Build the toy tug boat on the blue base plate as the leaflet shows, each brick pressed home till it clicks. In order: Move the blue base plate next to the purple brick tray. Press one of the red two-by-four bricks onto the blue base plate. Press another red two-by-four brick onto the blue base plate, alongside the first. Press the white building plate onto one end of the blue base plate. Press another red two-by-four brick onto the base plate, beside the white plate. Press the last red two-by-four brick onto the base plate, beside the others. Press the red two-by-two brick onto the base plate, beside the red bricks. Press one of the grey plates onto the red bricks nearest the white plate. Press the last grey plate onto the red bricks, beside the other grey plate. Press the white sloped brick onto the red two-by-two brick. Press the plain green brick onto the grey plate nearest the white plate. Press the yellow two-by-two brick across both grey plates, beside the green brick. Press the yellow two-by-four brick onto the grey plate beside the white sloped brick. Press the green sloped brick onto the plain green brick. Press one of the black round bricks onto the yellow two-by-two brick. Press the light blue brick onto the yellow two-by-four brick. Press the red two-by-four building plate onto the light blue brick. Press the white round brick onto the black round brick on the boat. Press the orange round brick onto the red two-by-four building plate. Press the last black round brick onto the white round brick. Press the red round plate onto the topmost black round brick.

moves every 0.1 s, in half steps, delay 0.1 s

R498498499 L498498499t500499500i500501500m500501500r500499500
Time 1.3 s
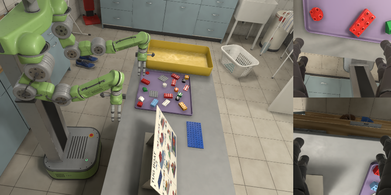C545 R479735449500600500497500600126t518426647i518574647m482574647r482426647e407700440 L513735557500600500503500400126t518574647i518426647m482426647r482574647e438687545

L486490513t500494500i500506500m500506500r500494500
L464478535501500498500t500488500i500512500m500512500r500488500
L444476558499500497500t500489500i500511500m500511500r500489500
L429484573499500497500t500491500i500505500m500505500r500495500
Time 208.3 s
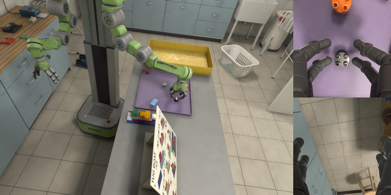C545 R353735511500600500597500477126t518426647i518574647m482574647r482426647e363699583 L580752506502598519599500489035t518526647i518474647m482474646r482526646e515691537

Lt500494500i500507500r500489500
Lt500495500i500505500m500501500r500499500
L496500503t500498499i500502499m500504498r500497498
Lt500494498i500507498m500509497r500492497
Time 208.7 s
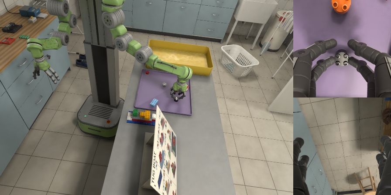C545 R353735511500600500597500477126t518426647i518574647m482574647r482426647e363699583 L580752506502598519599500489016t518516647i518484647m482480647r482520647e515691537

Li500507497m500509497r500491497
Lt500496498i500507497m500509497r500490497
Lt500497499i500505498m500510497r500490497
Lt500497499i500504499m500511497r500489497
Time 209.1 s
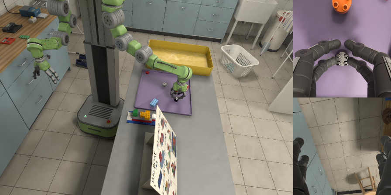C545 R353735511500600500597500477126t518426647i518574647m482574647r482426647e363699583 L580752505502598519599500489004t518510644i518491643m482483646r482518646e515691537

Li500503499
Lm500511496
hold
Lt500506503i500492504m500503501r500496501
L496498503
L492480498500494500500t500505502m500504500r500495500
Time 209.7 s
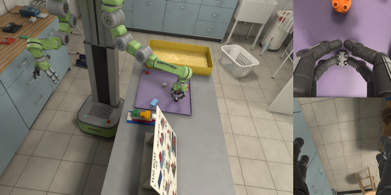C545 R353735511500600500597500477126t518426647i518574647m482574647r482426647e363699583 L580752505502598519599500489005t518511646i518490645m482483647r482517647e515691537

L480462491502488501500
L456452473500470500500m500504499r500495499
L432456454500454500500m500505498r500495498
L418466447501444503500r500494498
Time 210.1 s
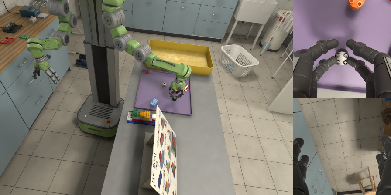C545 R353735511500600500597500477126t518426647i518574647m482574647r482426647e363699583 L574745501499598519600499506013t518514647i518486647m482483648r482517648e513688536

L413474442501440503500m500506498
Re500502500 L414478440499440502500r500493498e471478479
L414478440499440502500m500507498r500493497
L416480441501440503500m500507497e471490479
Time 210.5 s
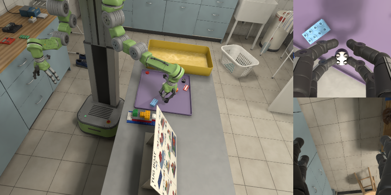C545 R353735511500600500597500477126t518426647i518574647m482574647r482426647e363699583 L555739488492598516588500547013t518514647i518486647m482483648r482516648e506682532

L417478439501442503500m500508497r500492497e473496478
L415478438499442502500r500492497e471496479
L416478437500440500500m500509497e470492481
Re501502498 L416480437502440501500e471490479
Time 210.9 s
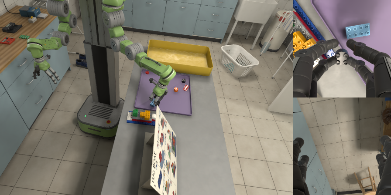C545 R353735511500600500597500477126t518426647i518574647m482574647r482426647e363699583 L537735474485598511560500580013t518514647i518486647m482483648r482516647e499680528

L418478438499440502500m500509496r500491496e472494480
L423482441499444502500m500510496e471500482
L432488446499450502500r500490496e476504482
L453498465499466502500m500511496e482508487
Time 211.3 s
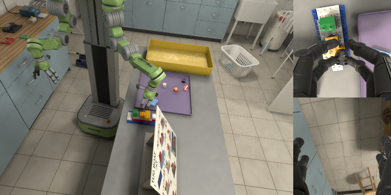C545 R353735511500600500597500477126t518426647i518574647m482574647r482426647e363700582 L520732460482598505520499598013t518514647i518486647m482483647r482517647e492679524

L475508484499482502500r500489496
L491508495
L497500501498498499500m500512496r500488496
Lm500512495r500488495
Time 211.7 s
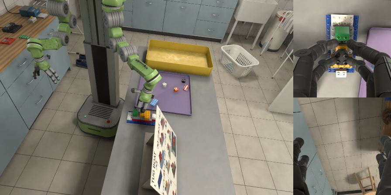C545 R353735511500600500597500477126t518426647i518574647m482574647r482426647e363700583 L515733456481598502508499600013t518514647i518486647m482483647r482517647e490681522

Lm500513495
Lr500487495
Lm500514495
Lr500486495
Lm500514494
L498500503m500515494
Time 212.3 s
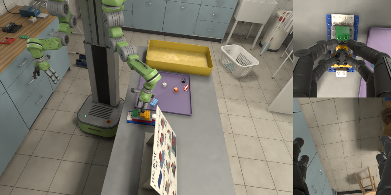C545 R353735511500600500597500477126t518426647i518574647m482574647r482426647e363700582 L515733456481598502508500600013t518514647i518486647m482483647r482517647e490681522

L496512503499500497500r500485494
L494522503500502496500m500516494
L495522504500502496500r500484494
L496518503
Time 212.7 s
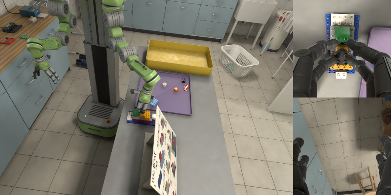C545 R353735511500600500597500477126t518426647i518574647m482574647r482426647e363700582 L514736456483598502508499600013t518514647i518486647m482483647r482517647e489683523

L499514502m500517493r500483493
L499510502
Lm500518493
L498502503r500482493
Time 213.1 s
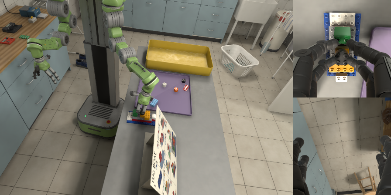C545 R353735511500600500597500477126t518426647i518574647m482574647r482426647e363700582 L514739456484599502509500600013t518514647i518486647m482483647r482517647e489685523

Lm500518492
Lm500519492r500481492
hold
L498510503m500520492r500480492
L498518503
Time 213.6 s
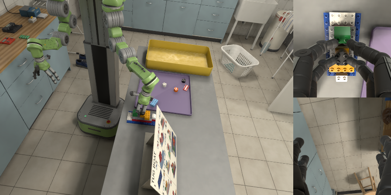C545 R353735511500600500597500477126t518426647i518574647m482574647r482426647e363700582 L514739456484599502509500600013t518514647i518486647m482483647r482517647e489685523

L498522503r500479492
L498522503m500521491
L498526503r500479491
L498530503r500478491
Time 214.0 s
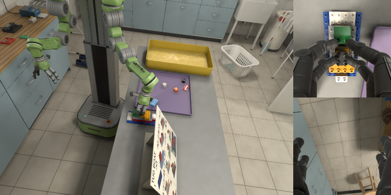C545 R352735511500600500597500477126t518426647i518574647m482574647r482426647e363700582 L514740456485599501509501600013t518514647i518486647m482483647r482517647e488686523

Lm500522491
Lm500522491r500477491
L500522504r500476491
L500514504
L498506503m500523490r500475491
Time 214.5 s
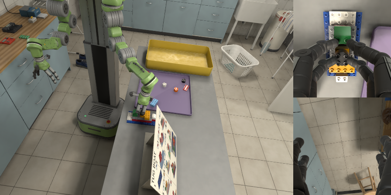C545 R352735511500600500597500477126t518426647i518574647m482574647r482426647e363700582 L514740456486599501509501600013t518514647i518486647m482483647r482517647e488687523

L498502503
L498500503m500524490r500475490
Lr500474490
Lm500525489r500474489
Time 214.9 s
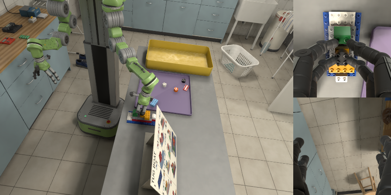C545 R353735511500600500597500477126t518426647i518574647m482574647r482426647e363700582 L514740456485599502509499600013t518514647i518486647m482483647r482517647e488686523

hold
Lt500502500i500497500m500523489r500477489
Lt500508500i500492500m500517490r500483490
L498500503t500513500i500487500m500510491r500490491
L498498503t500516500i500483500m500503493r500498493
